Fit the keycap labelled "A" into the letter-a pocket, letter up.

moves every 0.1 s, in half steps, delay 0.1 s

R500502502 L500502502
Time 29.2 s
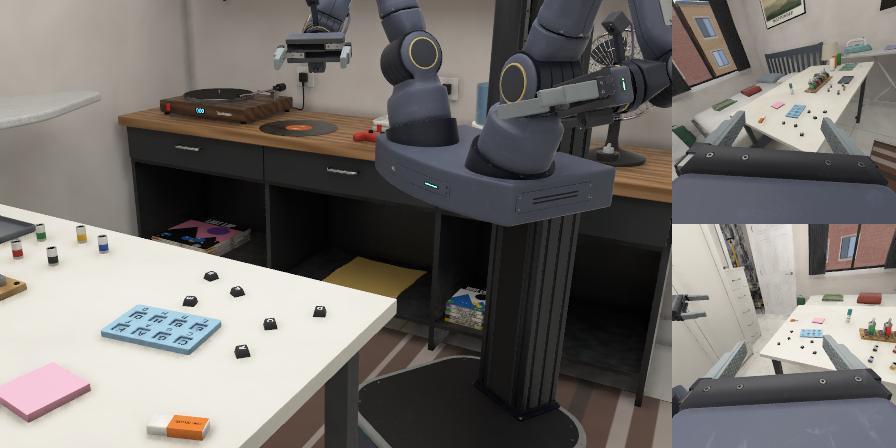C520 R488540558492517402400504509110e521468652 L560543467404513477482531593110e603468515

L488504500502498498500
L469508499505498491500
L445512499508496488500
L422516495512494486500
L409522491511494484500
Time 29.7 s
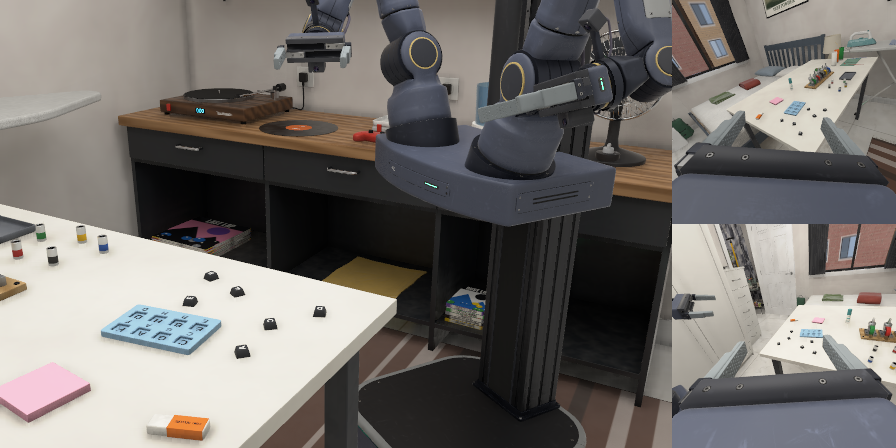C520 R488539558492517402400504509110e521468652 L548545466406522475482527595110e601466520

R502504500 L401526488511494484460
L396530485511494484460
R502502500 L397532481510494484460
L399536476510494484460
L400540474511494484471
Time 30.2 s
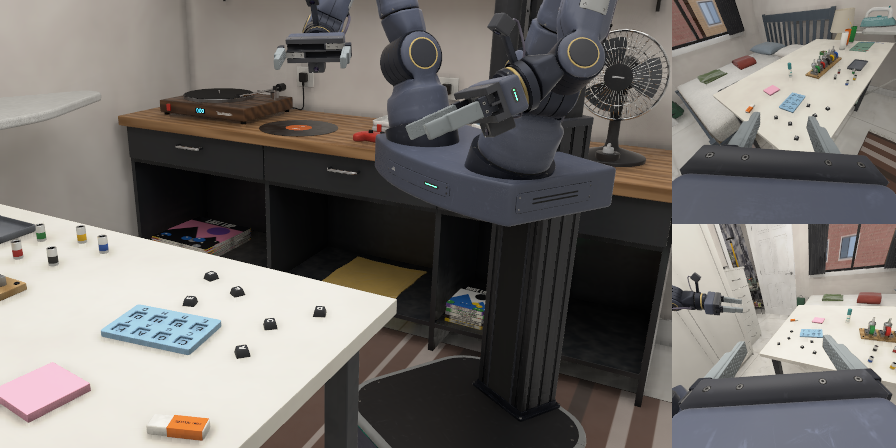C520 R488539558492517402400504509110e521468652 L521553462411538474481520596053e602469512

L402544474511494484500
L402546470511494484500
L407550467510494484500
L409556465510494484500
L417560465512494486500
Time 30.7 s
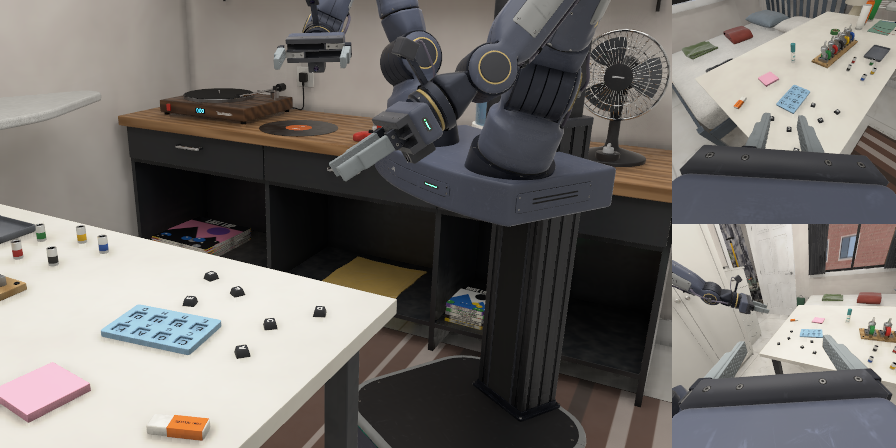C520 R488540558492517402400504509110e521468652 L496565453419553475478513597038e593479490

L416566461511494484500
L424572456510494484500
L432576455510494484500
L443580453511494484500
L453588451512494486500e463598439
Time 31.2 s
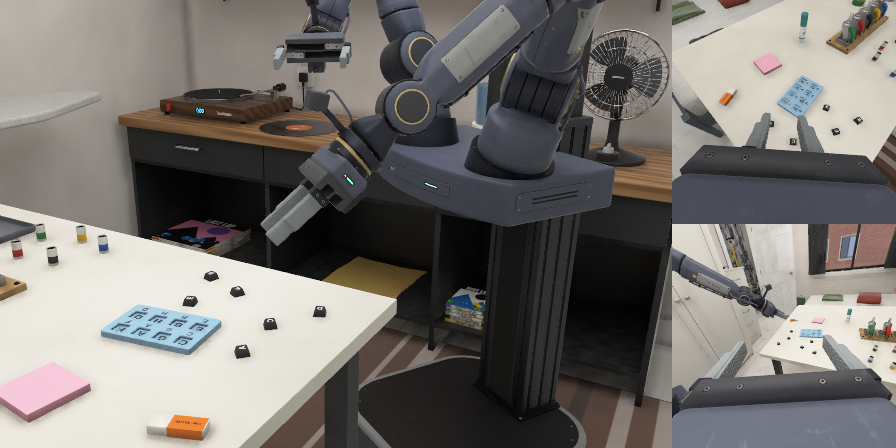C520 R488540558492517402400504509110e521468653 L476583442429567478475506597038e578499472

L466590453510494486500e462592454
L480582463510494484500e470576468
L493572469510494484500
L501552480508496488500
L504532489505498493500
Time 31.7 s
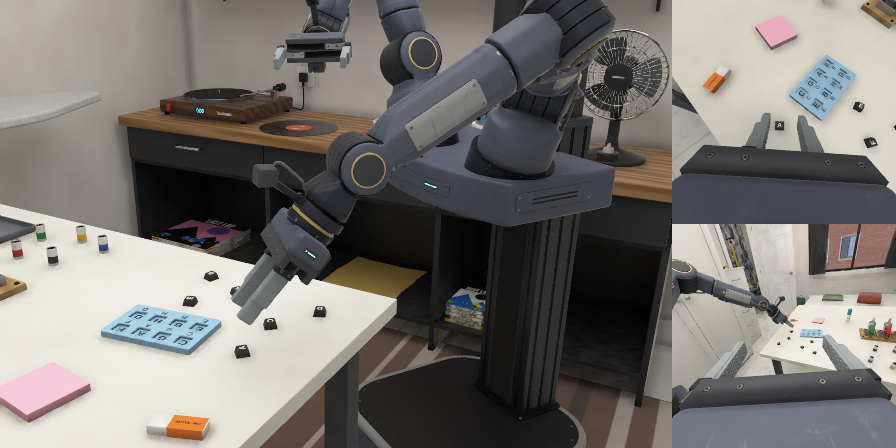C520 R488540557492517402400504509110e521468653 L471603432440578482471500596038e571520463

hold
L502502500
hold
hold
L496512501498498500500
L491530497
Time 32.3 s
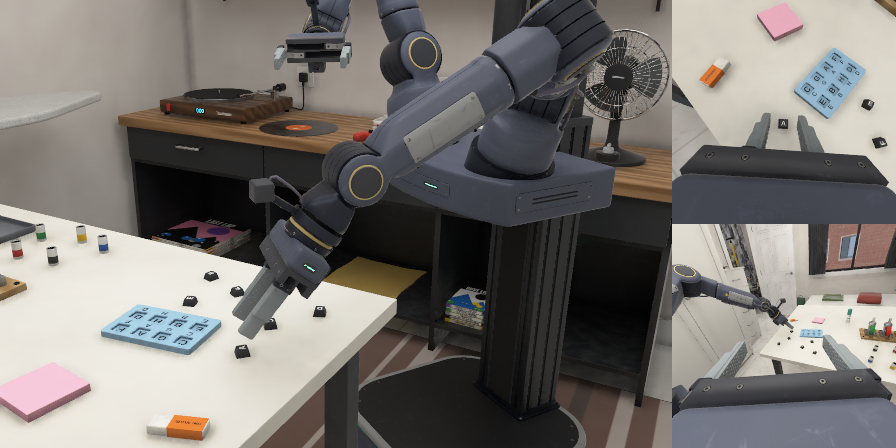C520 R488540558492517402400504509110e521468653 L471605431441578482471500596038e570521463

L490536500500498500500
L496528501500496500500
L498514502
L502508502
hold
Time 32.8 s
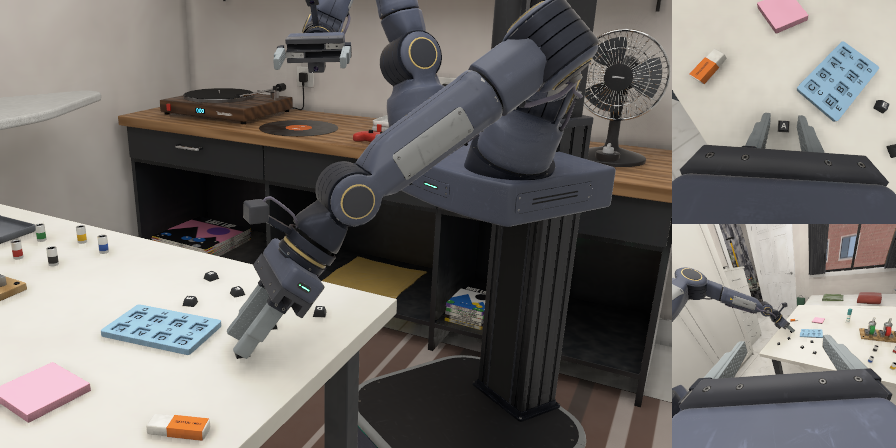C520 R488540558492517402400504509110e521468653 L469612431441578480469500595038e567525463

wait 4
L501500504
hold
hold
L502500502500500500473
hold
hold
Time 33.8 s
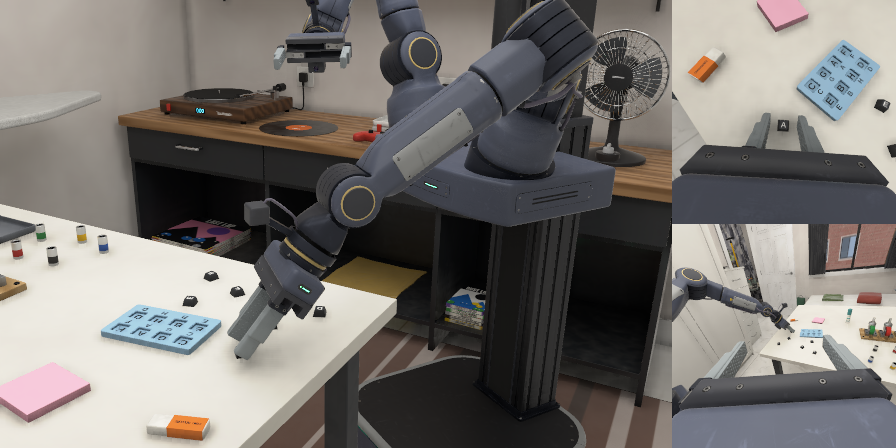C520 R488540558492517402400504509110e521468653 L470612431441578480468500595038e567524463

hold
hold
hold
hold
hold
L498488500500488502500
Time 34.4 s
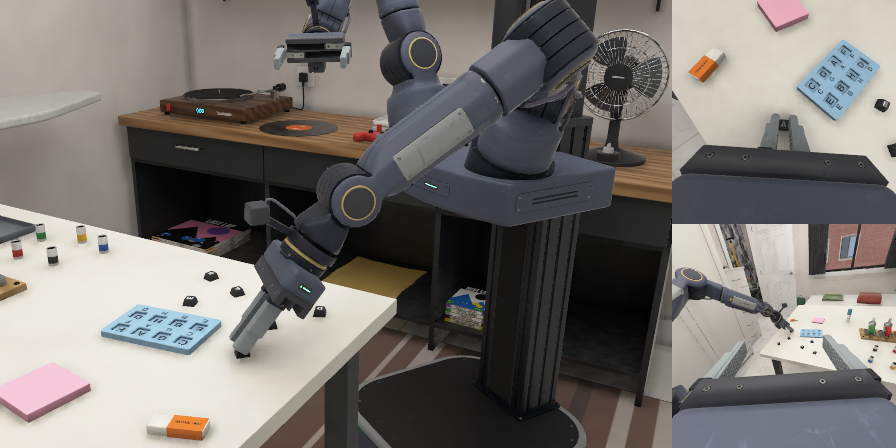C520 R488540558492517402400504509110e521468653 L470612431441578480468500595013e567524463

L494476501501476504500
L483462505501468506500
L471458507501464506500
L449458513501462506500
L434466519501462506500
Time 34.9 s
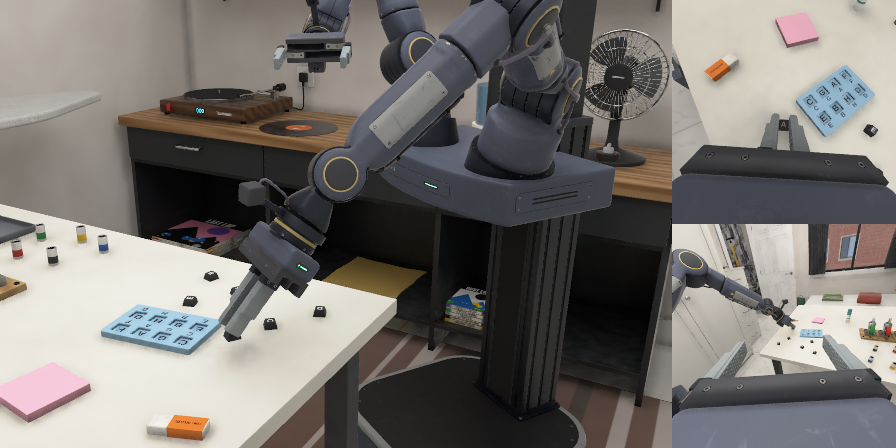C520 R488540558492517402400504509110e521468653 L465604432444576467446497584013e549508477

L425480523499462506500e394486595
L423490525499462506500e398506592
L423500525499462506500
L425508525499460506500
L439522520497462505500
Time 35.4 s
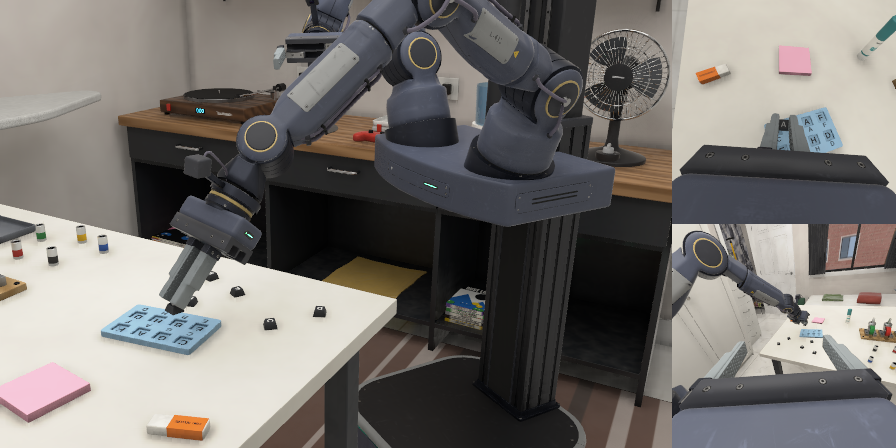C520 R488539558492517402400504509110e521468653 L444600437455573450421493561013e524513498

L456530516497464505500
L475530510497468505500
L490524504497474505500
L498516502499484504500
hold
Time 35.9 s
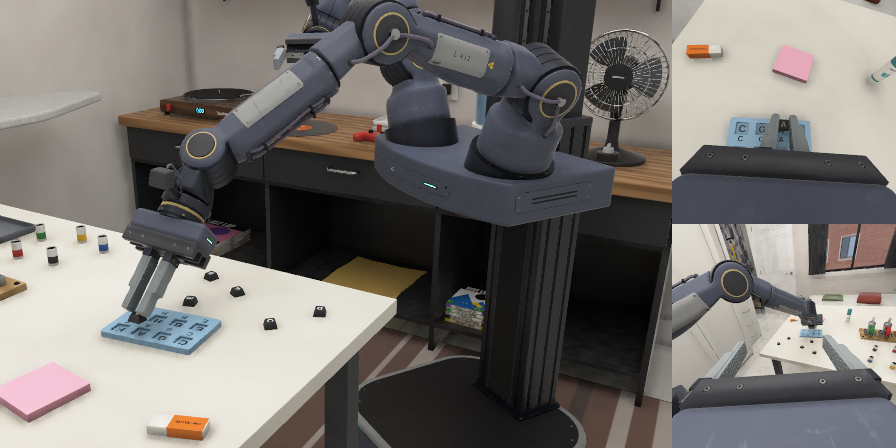C520 R488540558492517402400504509110e521468653 L436606440468571437407490536013e514526507

hold
hold
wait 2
L504502497
hold
hold
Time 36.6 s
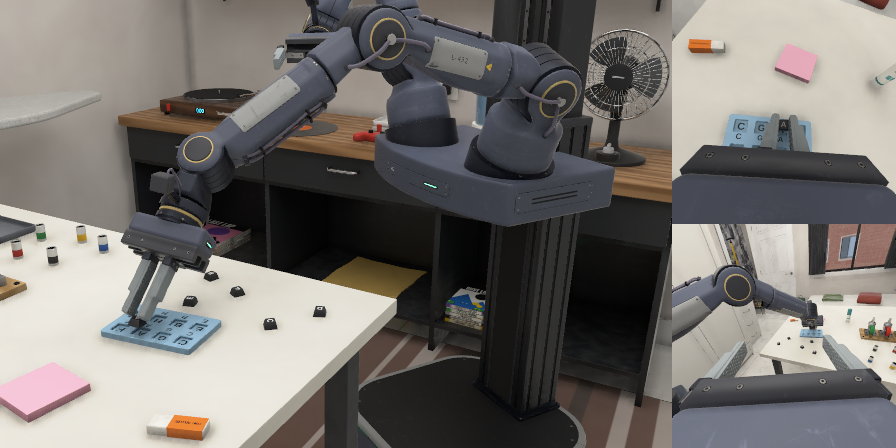C520 R488540558492517402400504509110e521468653 L436607440468571437407490535013e515526507

hold
L503510504
L503516506
L503516506
L502512502
L504508501500500498500
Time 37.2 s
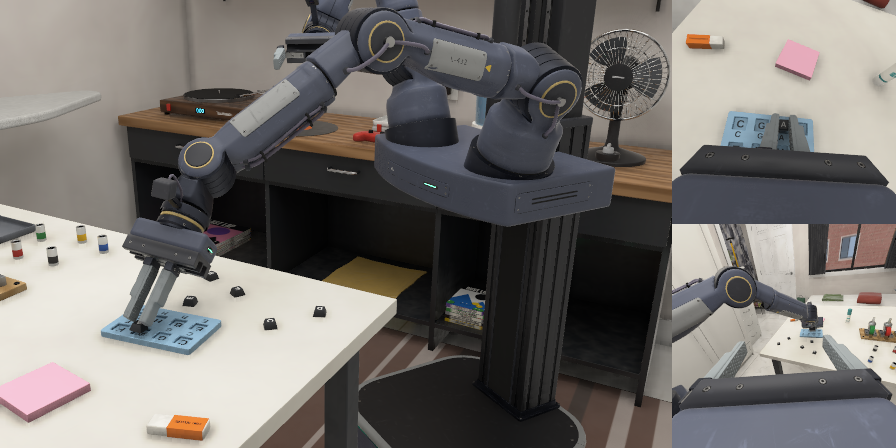C520 R488540558492517402400504509110e521468653 L436609441468571437407490535013e514527507

L506504501499500496500
L504502501496500490500
L503502504495500485500
L501504504500500486500
L502504502505498491500
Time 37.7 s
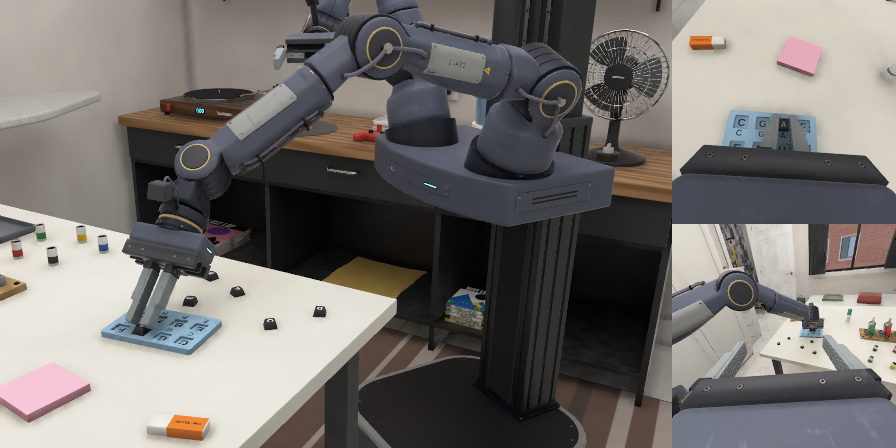C520 R488540558492517402400504509110e521468653 L436610441474572435406498535013e513530507

L502506498511500494500
L502506498515500493500
hold
hold
hold
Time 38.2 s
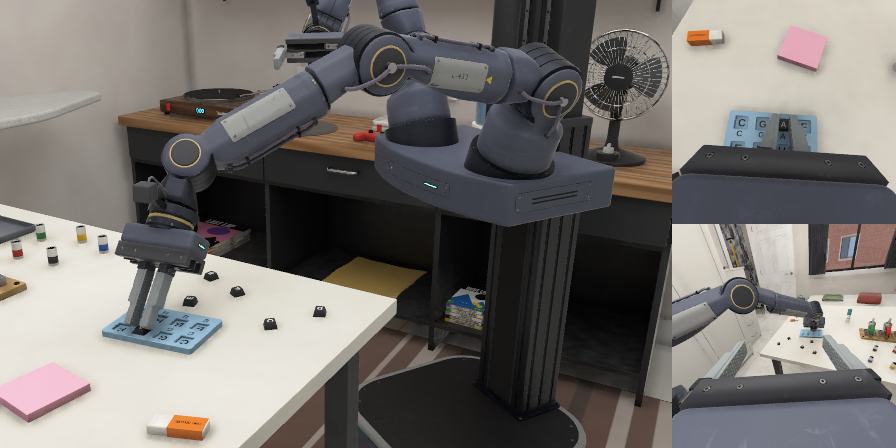C520 R488540558492517402400504509110e521468653 L436611441479578441406500535013e514533503

L502502500500500500515
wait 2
L502498502
L502484502
L501464504
L504440510
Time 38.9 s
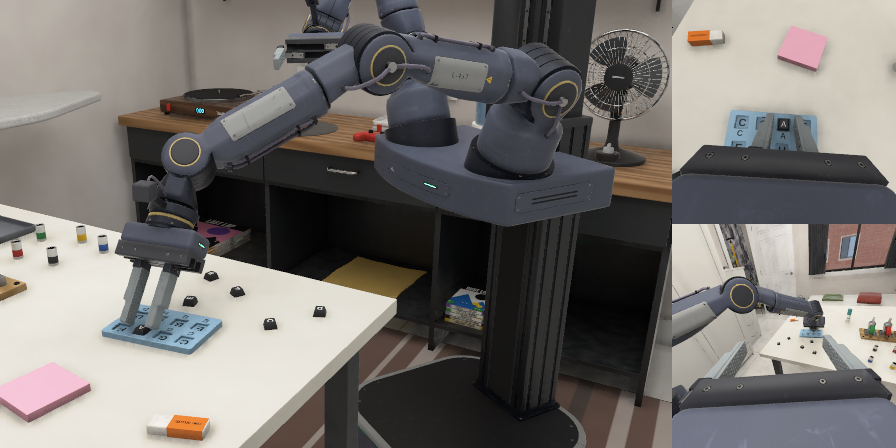C520 R488540558492517402400504509110e521468653 L436608441479578441406501535028e515531503

L507426515
L509428519
L512442520
L506468513
L503488504
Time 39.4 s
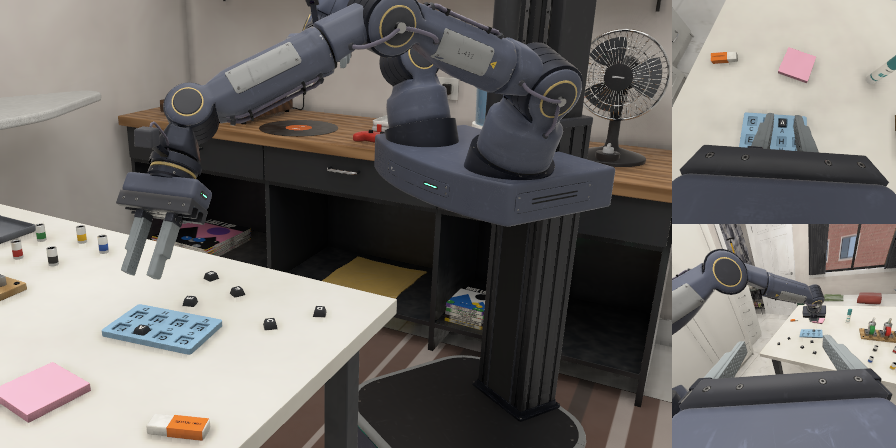C520 R488540558492517402400504509110e521468653 L438592445478578441406500535028e518517505

hold
hold
hold
hold
hold
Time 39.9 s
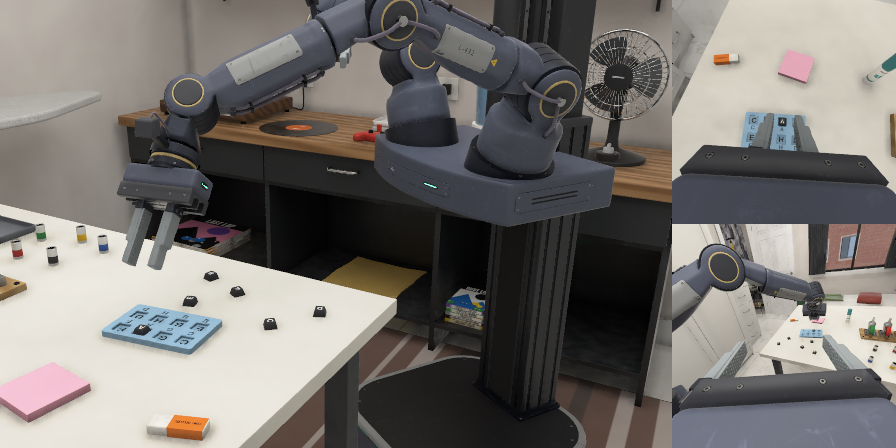C520 R488540558492517402400504509110e521468653 L438591445479578441406501535028e518517505

hold
hold
hold
hold
hold
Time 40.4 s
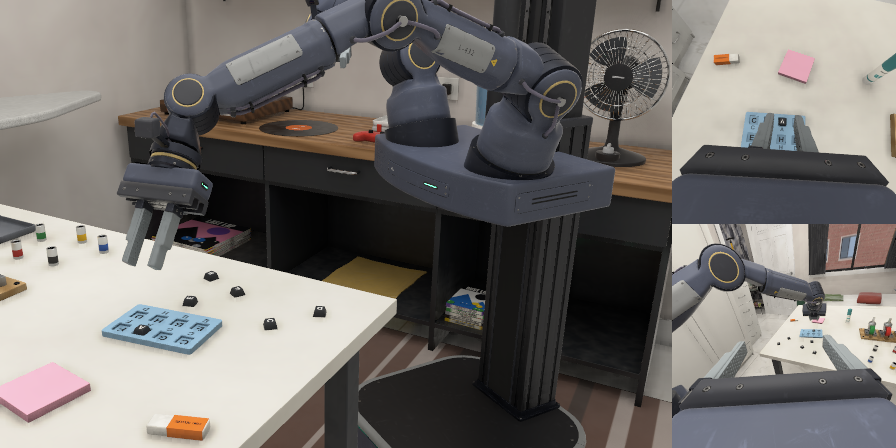C520 R488540558492517402400504509110e521468653 L438591445479578441406501535028e518517505

done
